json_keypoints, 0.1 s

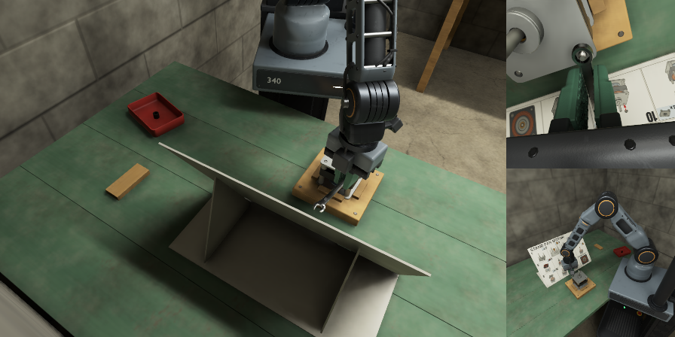R 468 133 915, 1 0 -100, 58 81 1, 10. Base. Camera 967 16 1465, -66 -10 -74, -16 99 1
{"arm": {"points": [467.0, 132.4, 1034.7, 459.3, 120.3, 914.6, 476.8, 144.9, 914.8]}, "base": [0.0, 0.0, 0.000]}

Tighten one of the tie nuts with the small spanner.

{"arm": {"points": [462.8, 129.9, 1034.6, 456.9, 122.8, 914.5, 470.7, 137.2, 914.6]}}
